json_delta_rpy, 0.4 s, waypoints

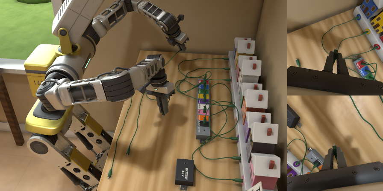R 432 -68 99, 19 -15 -97, -84 49 -25, 11. L 484 349 155, 33 41 -85, 77 -64 -1, 11. Base. Camera 509 -1078 951, -12 78 -61, 99 14 -2

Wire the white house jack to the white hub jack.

{"right": {"position": {"x": 50.1, "y": 60.3, "z": 6.3}, "rotation": {"roll": 20.9, "pitch": -11.1, "yaw": -15.9}, "grip": 0.00}, "left": {"position": {"x": 99.5, "y": -85.5, "z": 3.8}, "rotation": {"roll": -0.1, "pitch": -0.2, "yaw": -22.6}, "grip": 0.00}, "base": {"forward": 0.2, "left": 0.0, "turn_left": 0.0}}
